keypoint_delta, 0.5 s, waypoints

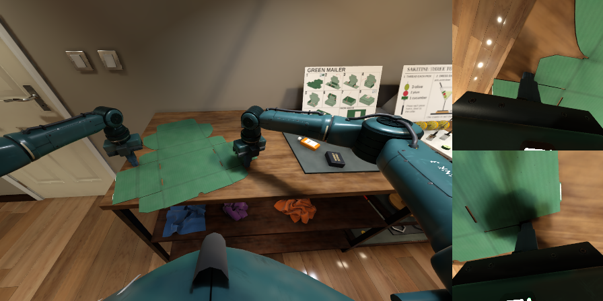R 84 445 422, 0 100 0, 92 0 39, 0. L -373 445 427, 0 100 0, 92 0 39, 0. Base. Camera 457, 0 66 75, 100 0 0

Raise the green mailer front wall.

R520502477495500501505500500 L534502508505500501495500501 B500500500
